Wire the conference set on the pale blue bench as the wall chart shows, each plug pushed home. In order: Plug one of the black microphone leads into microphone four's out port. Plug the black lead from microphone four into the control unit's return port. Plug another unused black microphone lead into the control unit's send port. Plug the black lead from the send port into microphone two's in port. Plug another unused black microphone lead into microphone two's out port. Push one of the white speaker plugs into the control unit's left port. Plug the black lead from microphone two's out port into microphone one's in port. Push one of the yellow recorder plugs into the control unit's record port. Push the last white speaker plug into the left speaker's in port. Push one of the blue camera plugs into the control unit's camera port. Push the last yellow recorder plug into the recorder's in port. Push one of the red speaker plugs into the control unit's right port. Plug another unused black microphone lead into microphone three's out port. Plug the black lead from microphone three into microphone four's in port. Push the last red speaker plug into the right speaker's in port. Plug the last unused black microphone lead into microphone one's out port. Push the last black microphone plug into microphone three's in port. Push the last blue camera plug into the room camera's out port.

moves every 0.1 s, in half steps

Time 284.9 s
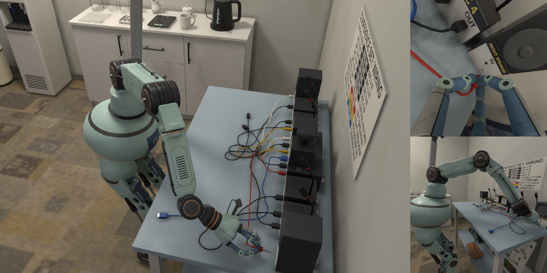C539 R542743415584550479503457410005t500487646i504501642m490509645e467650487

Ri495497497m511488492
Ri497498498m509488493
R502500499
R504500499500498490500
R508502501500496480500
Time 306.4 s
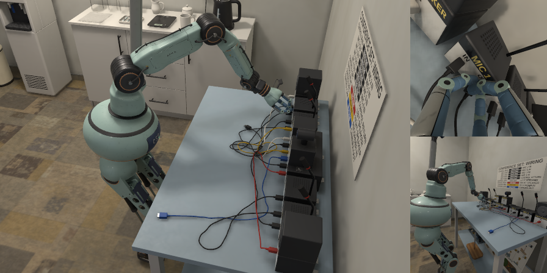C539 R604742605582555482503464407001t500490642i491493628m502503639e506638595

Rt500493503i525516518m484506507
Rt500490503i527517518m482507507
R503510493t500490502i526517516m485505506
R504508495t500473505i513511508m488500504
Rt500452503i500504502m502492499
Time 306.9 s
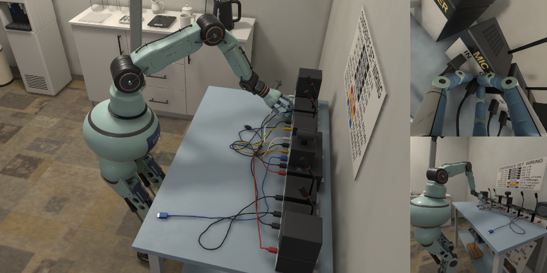C539 R603743605582555481503463407018t500475647i508501642m486511646e506639595

Rt500465503i492498497m515488492
Rt500482500i492499496m515490491
Rt500497498i488496495m517489491
Rt500504497i487495496m517490492
Ri487495496m516489493
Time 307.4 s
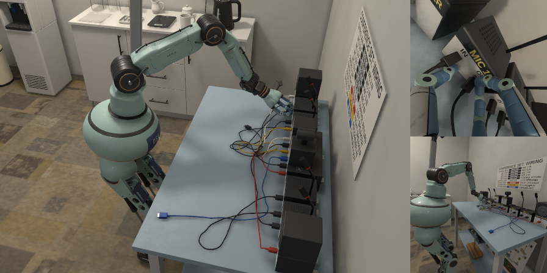C539 R604743603582554481503463407023t500450649i502498640m496505642e506638594

Rt500497499i492498498m510492496
Rt500490500i498502500m504495498
Rt500488500i500503501m501497499
hold
Rt500498499i493500500m507492499
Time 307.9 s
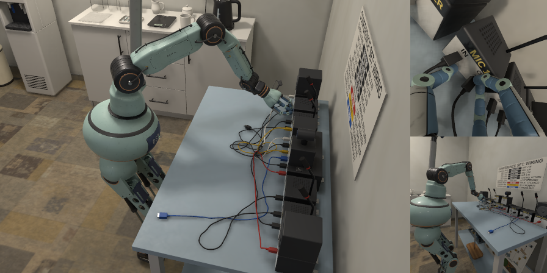C539 R603743604581555481503463407026t500449648i503496642m497505644e506638594

Ri493500500
Rm506493499
Rt500499500i493500498m507492497
Rm506492496
hold
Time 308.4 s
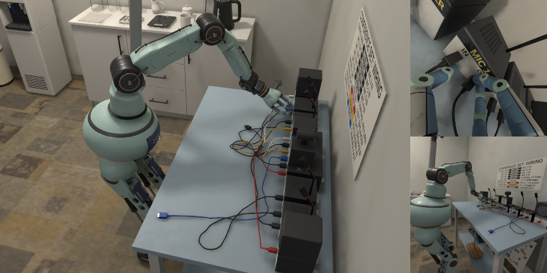C539 R603743604581555481502463407025t500450647i503495644m498505646e506638594

Ri494500497
hold
Rm505493496
Rt500499500
hold
Ri495500498m505493497
hold
Ri495499498m504493497
hold
Ri496499498
hold
hold
Rm504494497
hold
hold
hold
Ri497499498m503494498
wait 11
R494508509497498502500
R470506517493496505500
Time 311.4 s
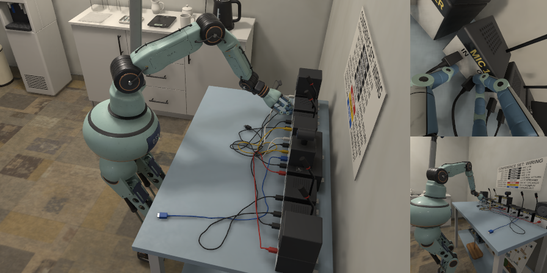C539 R603743604581555480503463407026t500450647i504495644m498506645e506638595

R455504520495496506500t500499500i495497497m503493497
R460502516496496505500i494497496
R477504509t500501499i493498496m505491495
R492504506498498501500t500502499i492499496m508490494
Rt500499500i495503500m506494497
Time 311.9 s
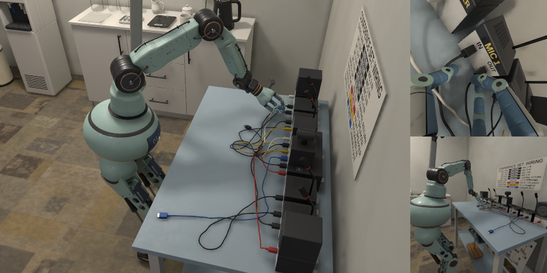C539 R595743607580557481507460409025t500451646i501491641m498503645e503634597

Rt500499501i495504501m506495498
Rt500511500i507512506m482508502
Rt500511500m483508501
Rt500511500i507511505m484506501
Rt500512500
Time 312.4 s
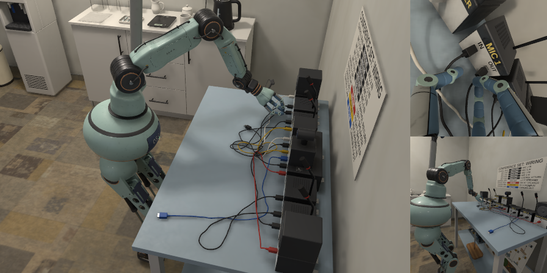C539 R595743607580557481507460409024t500461647i499497642m485509646e503634597

Rt500512500m498501500
Rt500513500
Rt500513500
Rt500505498i509507502m508495497
Rt500507496i494498497m515492494
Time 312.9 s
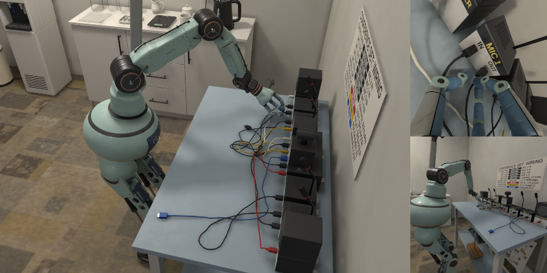C539 R595743607580557481507460409012t500479647i500499642m484509646e503634597

Rt500510494i487494493m520488490
Rt500511495i483491490m517490491
Rt500498503i505506504m499501503
Ri508508505
Rt500498503m498499503
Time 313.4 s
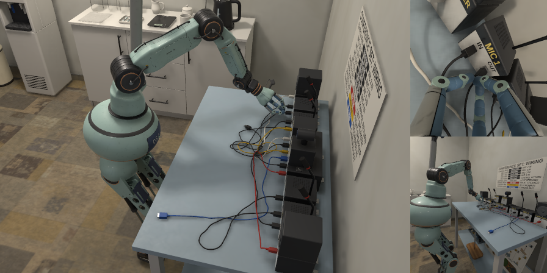C539 R595743607580557481507459409006t500481645i502498644m491507646e503634597

Rt500502501m501497500
Rt500504501m503497500
Rt500505500i501502501m505497500
Rt500505500m501499500
Rt500506500
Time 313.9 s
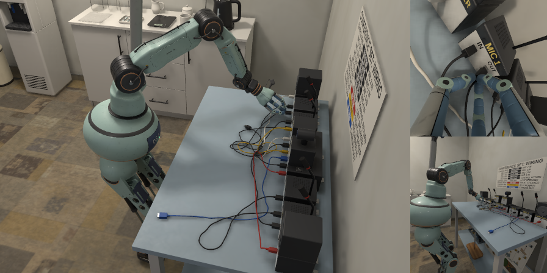C539 R595743607580557481507459409003t500486647i505501646m492505648e503634597

Rt500505500
Rt500505500
Rt500506500
Rt500506499
Rt500505497i492495496m508495496
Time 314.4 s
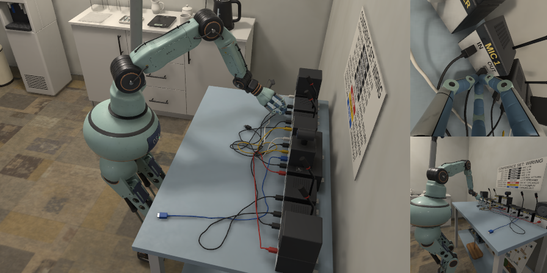C539 R595743607580557481507459409001t500492648i506504647m491506648e503634597

Rt500506496i490494495m510493495
hold
Rt500507497i490494495m510494495
Rt500508496i489493493m511494494
R504500499i488493493m512494493
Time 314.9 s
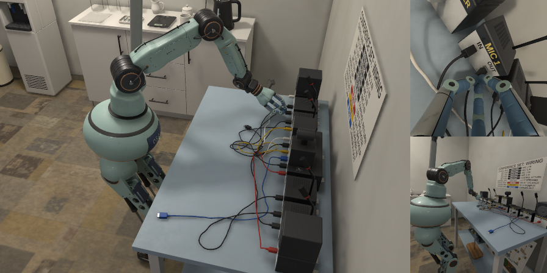C539 R595743607580557481507459409000t500493647i505503647m493504647e503634597

R510500497t500509495i487492492m513493492
R513500498t500510494i486492490m514493491
R518500497t500511494i485491490m515493491
R519500496t500512494i484490489m517493490
R521500495t500513493i484490489m518493489
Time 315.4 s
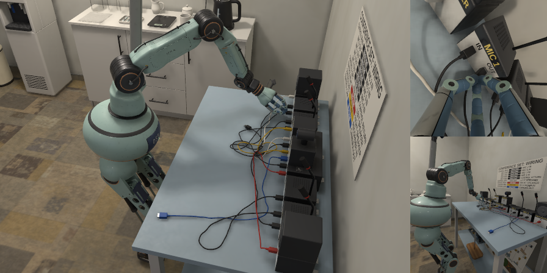C539 R596743607580557481507459409000t500492647i503503647m492500647e504635596

R524500495t500514492i483490488m519493488
R530502493t500515492i483489487m521493488
R533502491t500516491i482489486m522492487
R504504499500500500500i482488486
hold
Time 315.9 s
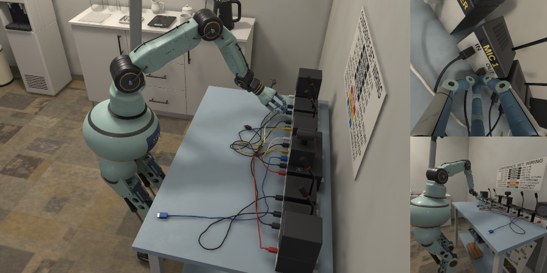C539 R596743607579558481508460409000t500492647i503503646m492500647e504634596

R506506498m522492486
hold
hold
hold
R502502499500500500500
hold
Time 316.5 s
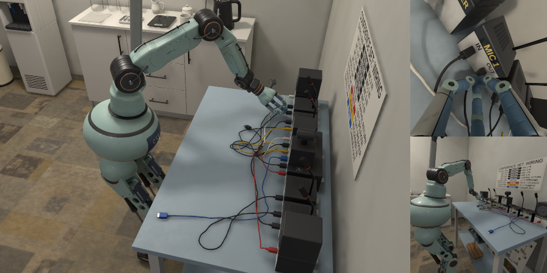C539 R596743607579558481508460409000t500492647i503503646m492500647e504634596

hold
hold
R500500500
hold
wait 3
R502502499t500512493i486491489m518494489
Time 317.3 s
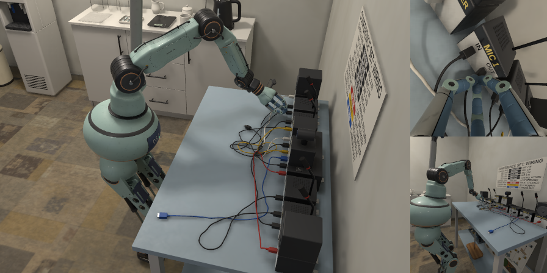C539 R596743607579558481508460409000t500492647i503503646m492500647e504634596

R503502500500500497500t500502496i498498495m506500495
R504502499499502496500t500492499i510504499m495507499
Rt500490500i512506500m492508500
R502502499500500500500t500490502m491510502
Rm494505502
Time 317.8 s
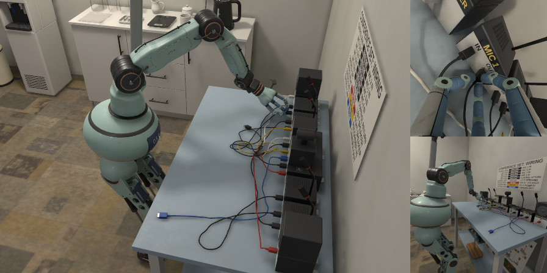C539 R597743606580557481507460409016t500483646i513508646m486507646e504635596

Rm498502501
Rt500497500i503502501m498501500
R497494502t500491500i508505501m493504500
R490486503t500492500
R490484503i506503500
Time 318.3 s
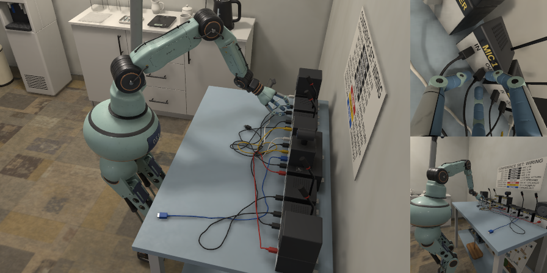C539 R596742607580557481507460409033t500475647i521512647m479512647e503633596

R494488502
R497492500
hold
hold
R500500500
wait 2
